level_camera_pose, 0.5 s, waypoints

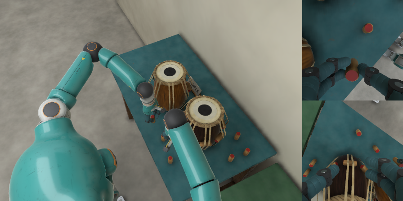R 48 860 407, 7 98 17, -86 -3 51, 41, tips 0 -30 145, 12 28 146, -12 28 146. L -56 1024 618, 10 99 1, -54 6 -84, 13, tips 0 16 146, 12 -11 145, -12 -17 147. Base. Camera 1919, -6 81 58, 100 7 0
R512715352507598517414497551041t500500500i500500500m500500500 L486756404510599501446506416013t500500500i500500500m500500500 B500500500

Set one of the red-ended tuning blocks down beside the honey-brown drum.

R511721354518597515406513531043t500499501i500501501m500501501 L486775406511599501446507416000t500494498m500509497
